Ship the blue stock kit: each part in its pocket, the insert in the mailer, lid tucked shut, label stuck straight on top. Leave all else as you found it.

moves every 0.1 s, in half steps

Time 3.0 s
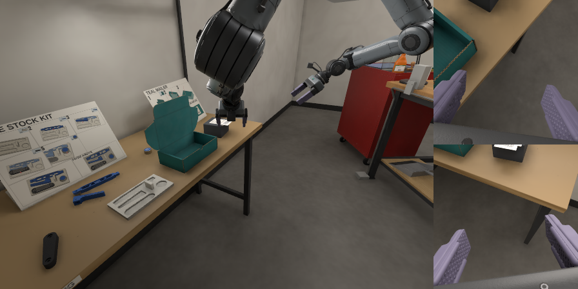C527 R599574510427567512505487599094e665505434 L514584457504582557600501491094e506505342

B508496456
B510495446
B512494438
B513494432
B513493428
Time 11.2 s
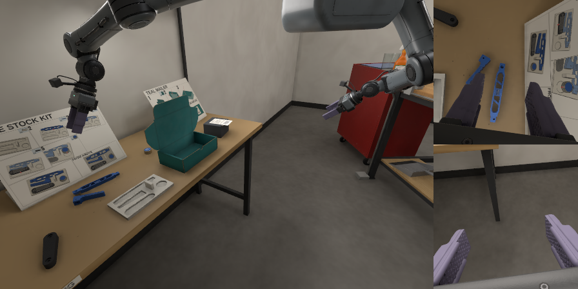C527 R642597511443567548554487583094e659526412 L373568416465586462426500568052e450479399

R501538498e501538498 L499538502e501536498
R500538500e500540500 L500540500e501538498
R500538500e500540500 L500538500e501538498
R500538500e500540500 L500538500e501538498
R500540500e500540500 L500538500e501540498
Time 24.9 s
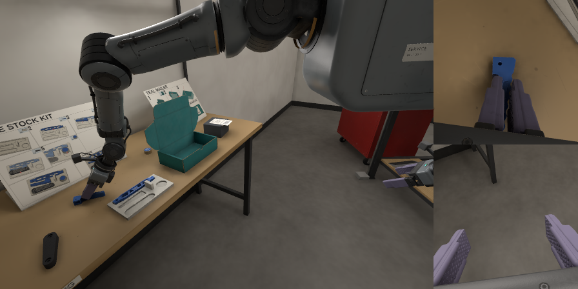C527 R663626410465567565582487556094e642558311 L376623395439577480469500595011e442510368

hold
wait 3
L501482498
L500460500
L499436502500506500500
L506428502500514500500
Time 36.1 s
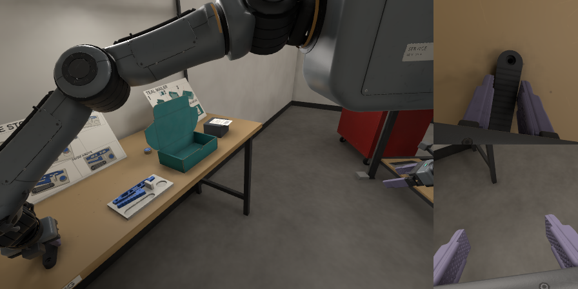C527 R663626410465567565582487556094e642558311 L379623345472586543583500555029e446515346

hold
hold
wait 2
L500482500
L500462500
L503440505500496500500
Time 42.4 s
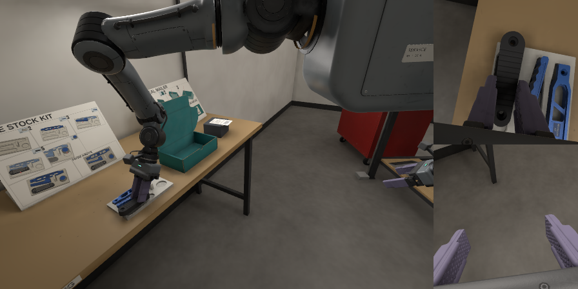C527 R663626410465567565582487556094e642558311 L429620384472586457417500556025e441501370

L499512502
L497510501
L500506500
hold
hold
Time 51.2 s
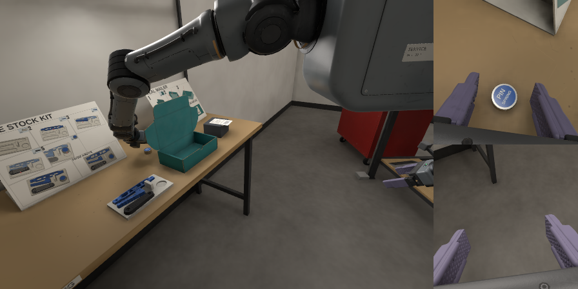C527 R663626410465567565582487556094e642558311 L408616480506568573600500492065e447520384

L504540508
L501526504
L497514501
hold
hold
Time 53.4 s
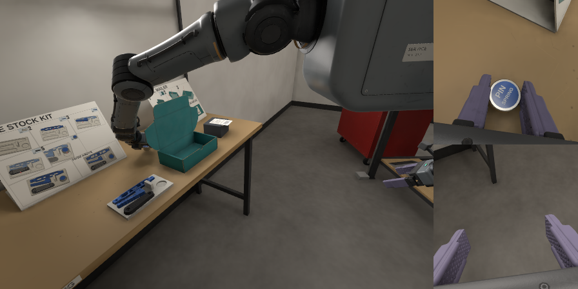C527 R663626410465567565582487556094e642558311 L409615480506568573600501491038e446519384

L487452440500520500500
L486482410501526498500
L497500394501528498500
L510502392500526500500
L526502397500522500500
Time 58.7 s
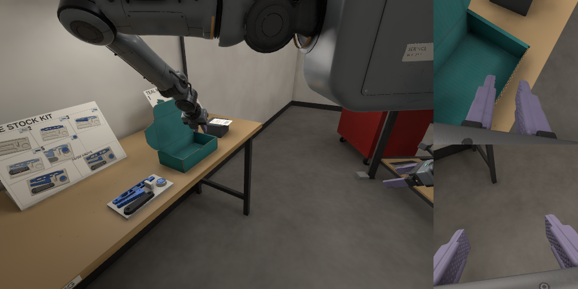C527 R663626410465567565582487556094e642558311 L482590462513580558598499480028e440488370

L561472573491484501500
L558472570491484503500
L553472567492484504500
L544478553495488503500
L531488537495492503500
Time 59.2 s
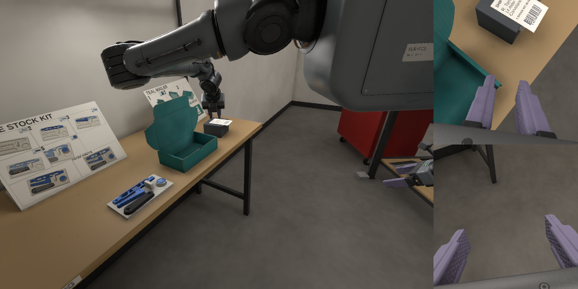C527 R663626410465567566582487556094e642558311 L497582481503584555600499495028e446515386

L517494520
L508498509497498501500
hold
L501502498
hold
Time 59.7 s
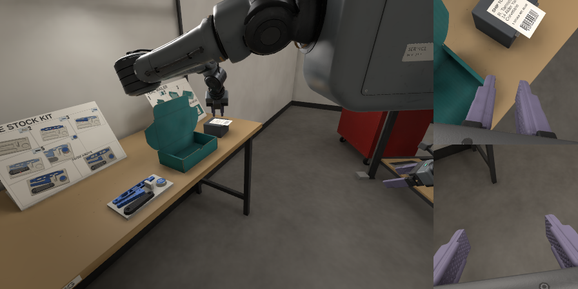C527 R663626410465567565582487556094e642558311 L500581484501585553600500497028e449520391

hold
hold
B502499505
B505497514
B508494524
B511492532
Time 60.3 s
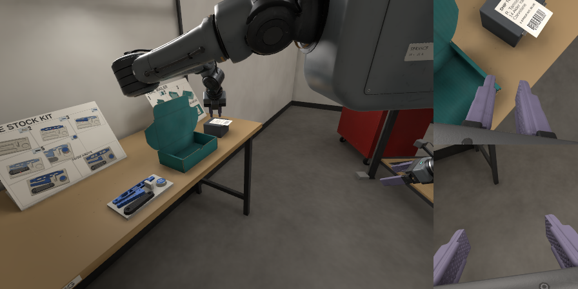C527 R662626415462567564579487560094e645558315 L496581482499585553600501501028e449519388

B515491541
B518489549
B520488557
B522487563
B524485568
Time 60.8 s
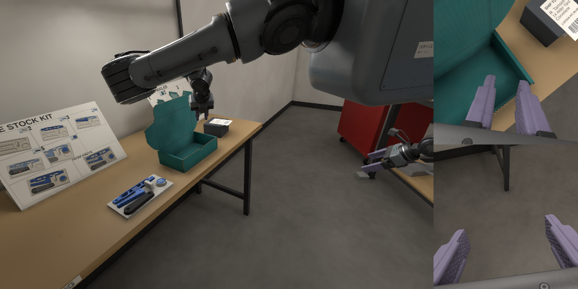C527 R655626439451567555566487574094e657558338 L478581472489585552598500521028e451519370

B525484572
B527484576
B528484578
B528484578
B528483578
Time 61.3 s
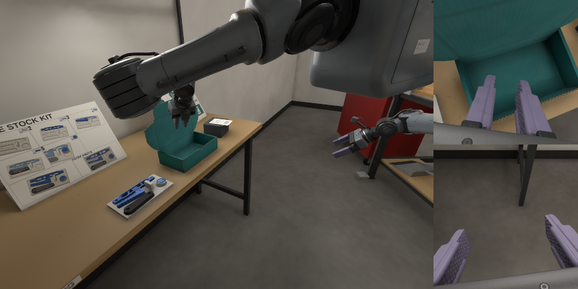C527 R635626471437567539541487590094e667558375 L457581451474585546588500548028e460519345

B527484577
B526484574
B525485570
B523486565
B521487559
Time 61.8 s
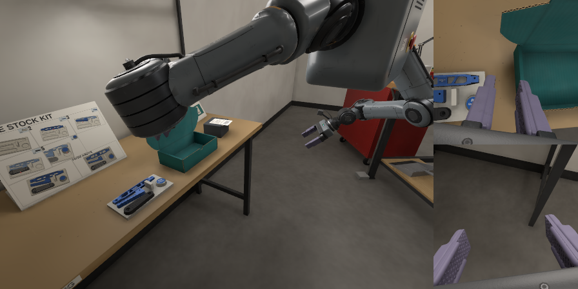C527 R609626495428567519515487598094e666558411 L443581426462585537571500571028e476519326

B518489552
B515491545
B513492537
B510493527
B506496518
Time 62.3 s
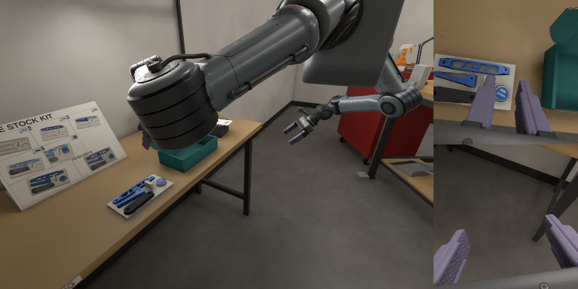C527 R591626505426567508499487599094e661558432 L439581410457585531559500581028e487519316

B503498509
hold
hold
hold
hold
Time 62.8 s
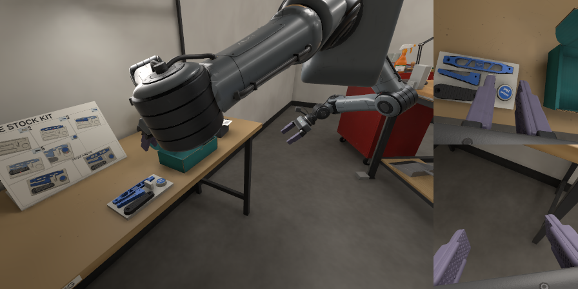C527 R590626505426567507497487599094e661558434 L438581409456585530557500582028e488519316

hold
L494512498
L488526498
L480544498
L472558496
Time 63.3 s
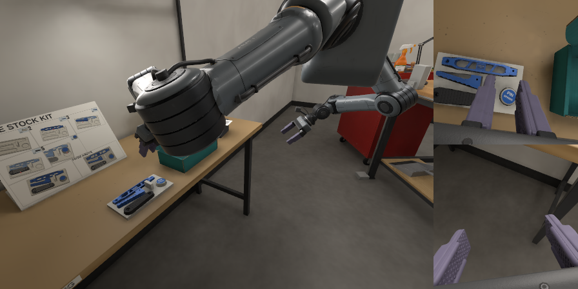C527 R590626505426567506497487599094e661558434 L435589408457585530557500582028e488521316

L468564494500498500500
L470560495
L478544495
L487528496
L492514498
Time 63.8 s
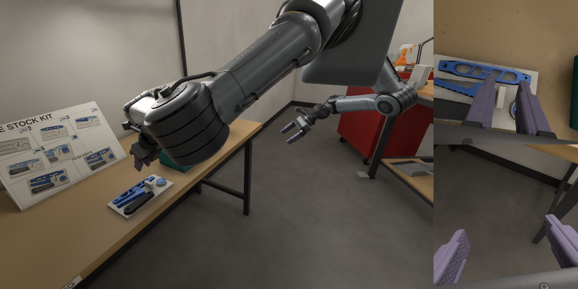C527 R590626505426567506497487599094e661558434 L429601407456585529557500582028e489527318

hold
L500500500
hold
L500502500
L500512500
L502528501
L503546499
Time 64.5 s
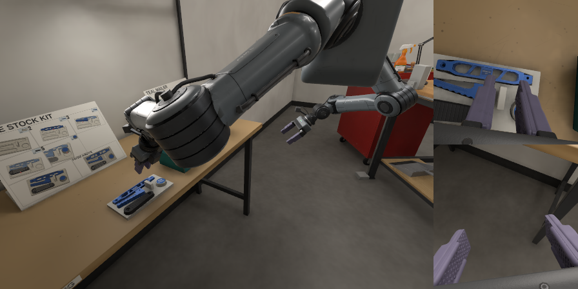C527 R589626505426567506497487599094e661558434 L429604407456585529557501582028e490528319

L503560499
L503564499
L502554501
L502542501
L501528498
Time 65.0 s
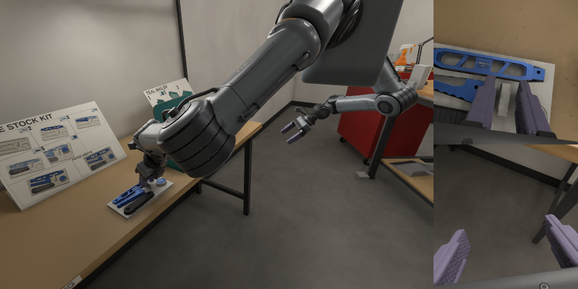C527 R590626505426567507497487599094e661558434 L429619407456585529557500582028e492534322

L498514499
hold
hold
L500498500500500500473
hold
hold
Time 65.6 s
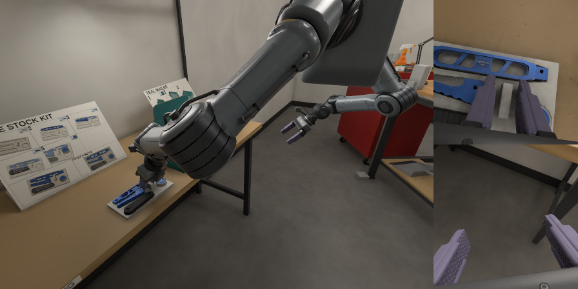C527 R590626505426567506497487599094e661558434 L429621407456585530557500582028e492535322

hold
hold
hold
hold
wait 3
L501484498
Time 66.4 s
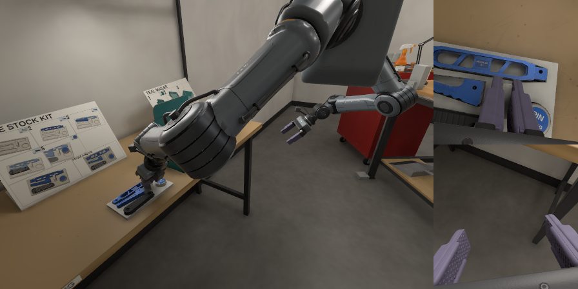C527 R589626505426567506497487599094e661558434 L429621407456585530557500582011e492535322

L500464500
L500436506
L506418514
L515410526500500500500
L524412539
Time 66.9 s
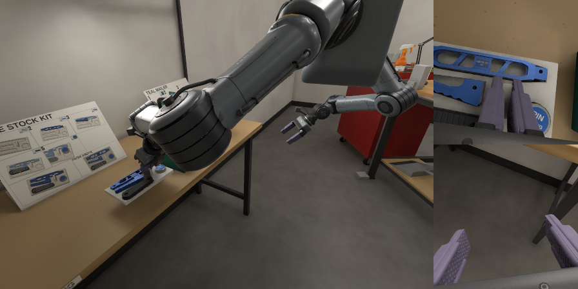C527 R590626505426567506497487599094e661558434 L431604410456585530556500583011e490529320

L534436561
L544464581
L553486592
L553494594
L551498593
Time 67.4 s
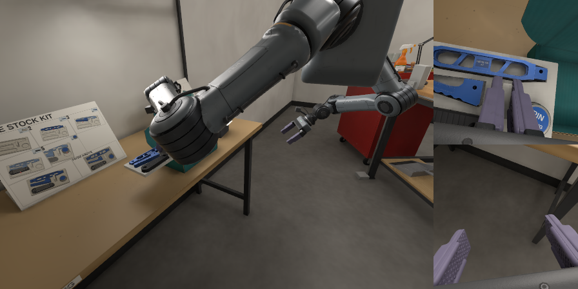C527 R590626505426567507497487599094e661558434 L443595431457585530556500583011e485536335

L551500591
L551500591
L551500591
L551500591
L549502591
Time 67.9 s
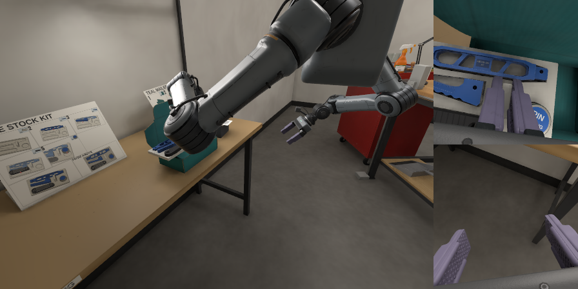C527 R590626505426567507497487599094e661558434 L458595456457585530556500583011e484545361

L544508587
L536516578
L524514558
L514510536
L505504516
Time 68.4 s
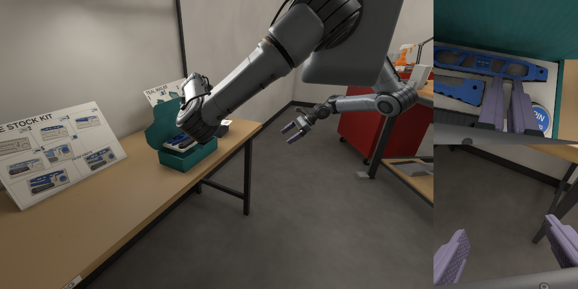C527 R590626505426567507497487599094e661558434 L466599475457585530556500583011e487547378

L501500504
hold
hold
L498512499
L496528501
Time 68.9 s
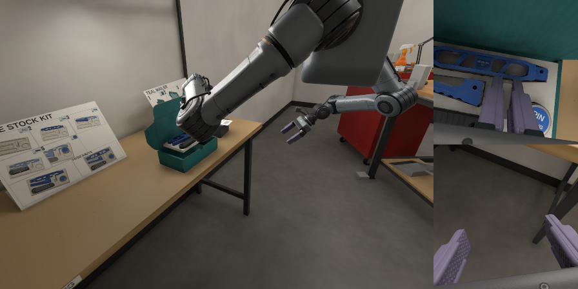C527 R590626505426567506497487599094e661558434 L466600476457585530556500583011e487547378

L495544503
L495552503
L495556503
L496554501499500502500
L497542501
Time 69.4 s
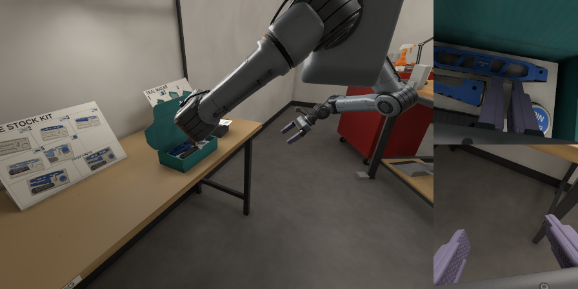C527 R590626505426567506497487599094e661558434 L465614477456585530556500583011e486547377

L498530499
L500520500
L498518499500500500510
hold
L500502500
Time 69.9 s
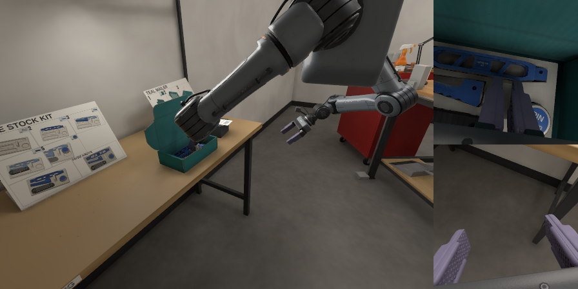C527 R590626505426567506497487599094e661558434 L465620477456585530556500583011e486547377

hold
hold
hold
L500484500
L501462498
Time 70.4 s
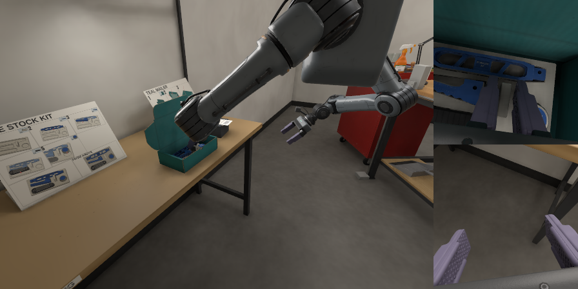C527 R590626505426567506497487599094e661558434 L465618477456585530556500583021e486547377

L508438494
L516420488e511514493
L523410480498502499500e516520497
L519410472498508499500
L492422460496518499500
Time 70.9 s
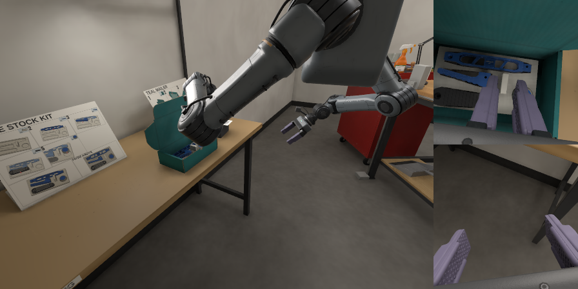C527 R590626505426567506497487599094e661558434 L469595471458585532561500579021e488549375

L465442449494528500509e461458457
L454456446492534500500e444432437
L453464448492536498500e448424432
L456468453495536496500e460430433
L455470455494536498500
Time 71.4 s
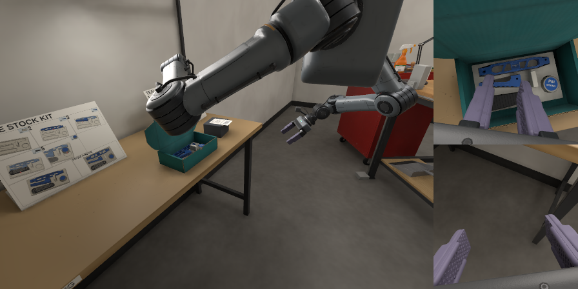C527 R589626505426567506497487599094e661558434 L457584457470587539583504556030e477533359

L457472457494536498500e484454449
L457474462494536498500e483446459
L457474464494536498500
L459476464494534498500
L461478469492534498500e490462486
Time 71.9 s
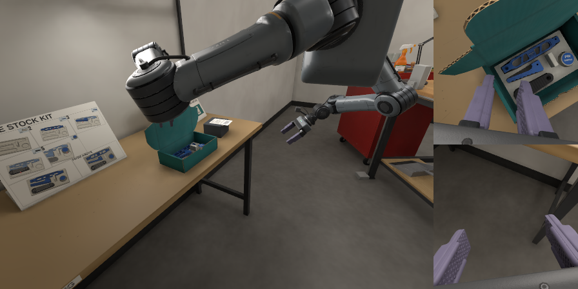C527 R589626505426567506497487599094e661558434 L445577447485590541597505525030e473522348

L463480472492536498500e487456496
L462482474494536500500e487460500
L465484477494536500500e487462509
L466486481494536498500e486460519
L467488486494534498500e488464524
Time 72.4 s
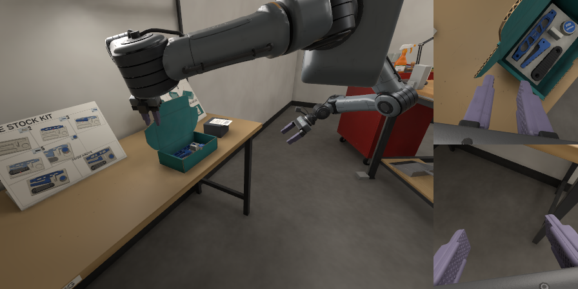C527 R590626505426567506497487599094e661558434 L435572440500592538599504490030e469510349

L468492488494534498500e488464532
L468496490494536498500e487458542
L467500492494536500500e486460552
L468504496494534500500e490462560
L471510499494534498500e492464573
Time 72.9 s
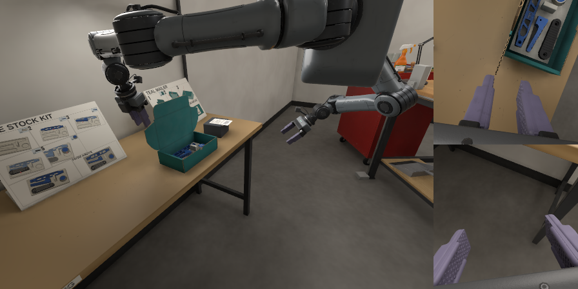C527 R589626505426567507497487599094e661558434 L426572438513594531590502457030e466500362

L473510500494530500500e496472574
L479508500496522501500e501480559
L485506500496514501500e505486545
Le501492523
L498500499500502500500
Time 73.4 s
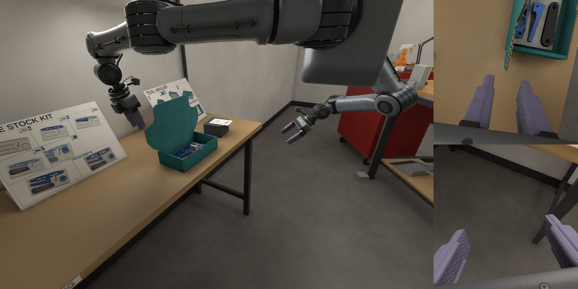C527 R589626505426567507497487599094e661558434 L422574438517595525583500444030e467494376

L500500500
hold
hold
L500500500
R498500499
R492498500502498501500
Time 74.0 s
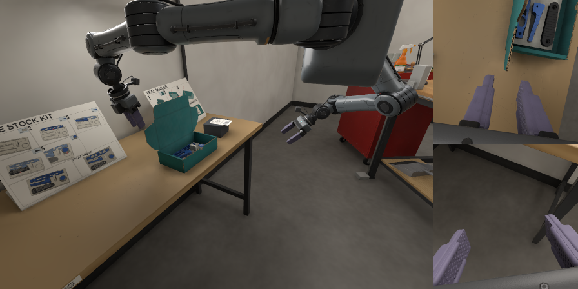C527 R589626505426567506497487599094e661558434 L422574438517595526583500444030e467494376

R480494502505494504500
R467490504508490507500
R455486505512488508500
R442482505515484511500
R429476505519480514500
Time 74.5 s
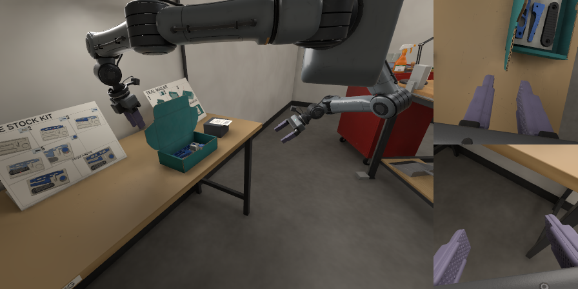C527 R579623506421561505488477597094e658561437 L422574438517595526583500444030e467494376

R419468504522476515500
R409460503528472519500
R399452500531470522500
R392444498535470523500
R385436494540468525500
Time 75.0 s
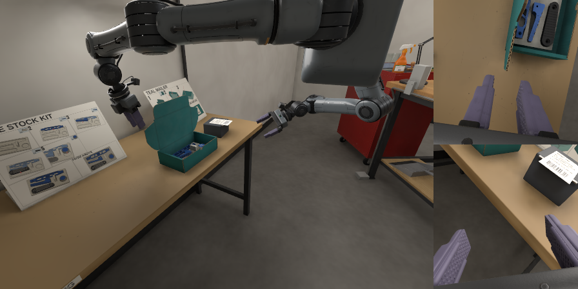C527 R553611507411545497471449581094e651568446 L422574438517595526583500444030e467494376

R382426489546466529500
R382416482549464532500e460526555
R384408475553464533500e456524562
R387398467558464535500e449522562
R391392460562464538500e444518564
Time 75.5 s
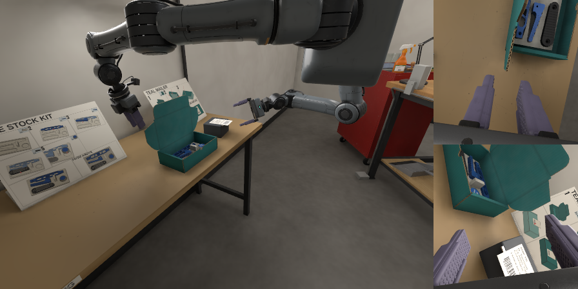C527 R520587501404522481473410534094e638575461 L422574438517595526583500444030e467494376

R398388450565464541500e439514569
R409386442568464544500e437508568
R418384433571466547500e436502572
R429386426573468550500e435496576
R441390419576468553500e432490577
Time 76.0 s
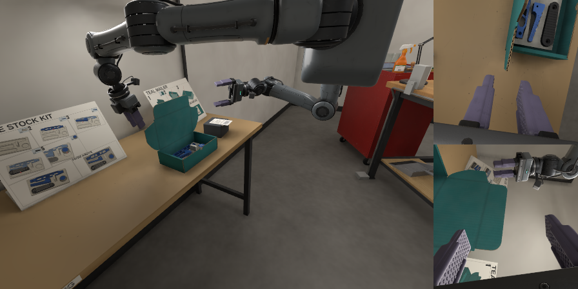C527 R495555483410502457514407466094e620577481 L422574438517595526583500444030e467494376

R455398415577468555500e431482579
R467408412576468557500e431474579
R477420411576470559500e434466578
R488430410577470564500e436458577
R498444413577470564500e441452576
